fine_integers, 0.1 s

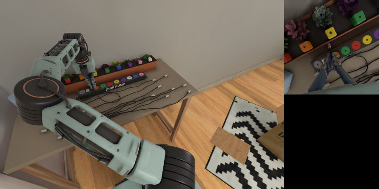R 644 118 840, 10 -2 -99, -21 -98 0, 3. Base. Camera -7 100 1348, 63 -30 -71, -43 -90 0
64355,11797,83992,31093,-3228,1670,345,0,0,0

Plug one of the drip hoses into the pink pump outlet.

63447,11943,85950,31196,-2403,1688,37,-24,20,0
